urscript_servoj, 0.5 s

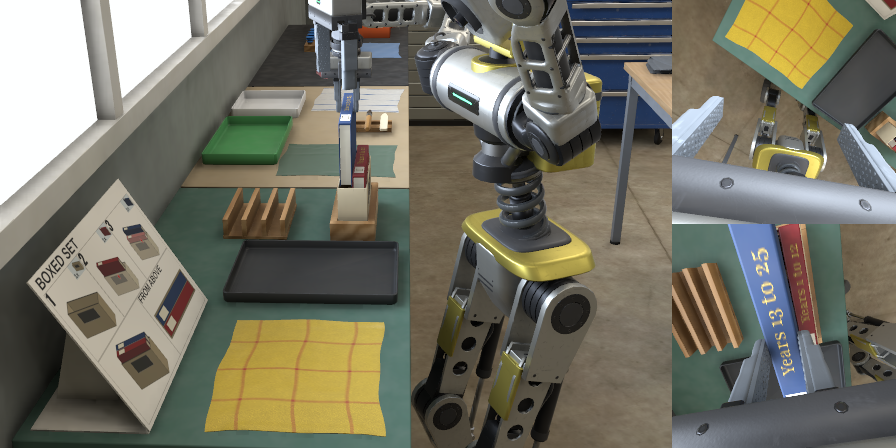R joints 74 129 -62 134 -75 95 -59, 171 -453 291, -1 -4 -100, -92 39 0, 28. L joints 152 22 -120 82 -36 100 -132, 387 116 519, 0 0 -100, 0 -100 0, 110. Torso joints 464. Base. Camera 786 1311 826, -29 -87 -40, -95 32 -3
servoj([1.2946, 2.2452, -1.0866, 2.3361, -1.3030, 1.6592, -1.0338]) # right
rq_move(191) # right
servoj([2.6554, 0.3870, -2.1004, 1.4259, -0.6201, 1.7403, -2.2978]) # left
rq_move(0) # left
set_torso([0.464])
set_base([0.000, 0.000, 0.0000])

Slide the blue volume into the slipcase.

servoj([1.2807, 2.2666, -1.3145, 2.3531, -1.4252, 1.4634, -1.0715]) # right
rq_move(214) # right
servoj([2.6548, 0.3883, -2.1009, 1.4268, -0.6208, 1.7395, -2.2984]) # left
set_base([0.000, 0.000, 0.0001])
